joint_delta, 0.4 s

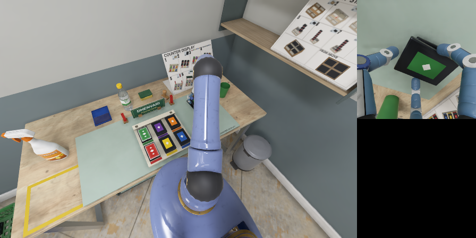R joints 31 53 -4 77 4 49 -34, 532 -312 68, 1 -1 -100, 100 -3 1, 73, tips 0 -41 146, 41 22 146, -41 22 146. Torso joints 544. Base. Camera 5 116 780, 52 -28 -81, -47 -88 0

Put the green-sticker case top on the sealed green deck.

R408416496674496415578485t500500500i495499500m504499499
